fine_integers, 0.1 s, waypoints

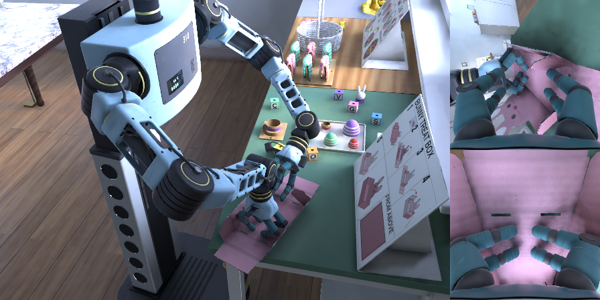R 356 -87 732, 1 -1 -100, -97 24 -1, 17, tips 19 -17 107, 19 16 106, -19 16 106, -19 -16 106. L 356 18 798, -21 -85 -48, 12 46 -88, 66, tips 18 41 131, 19 -41 131, -19 -41 131, -19 41 131. Base. Camera 647 -873 1648, -35 72 -60, 92 39 -7
35617,-8747,73186,19425,-24683,150,1731,1868,-1720,10677,1857,1631,10644,-1857,1589,10625,-1857,-1633,10639,35633,1760,79843,-3169,-25829,15359,6604,1806,4132,13148,1857,-4091,13117,-1857,-4107,13119,-1857,4141,13083,0,0,0

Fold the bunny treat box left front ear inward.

35386,-8802,72274,19393,-24642,-35,2131,1863,-1873,10868,1857,1881,10836,-1857,1899,10913,-1857,-1812,10822,34760,1389,79404,-3154,-25818,15373,6680,1884,4141,13086,1857,-4061,13083,-1857,-4139,13119,-1857,4153,13080,41,21,-6
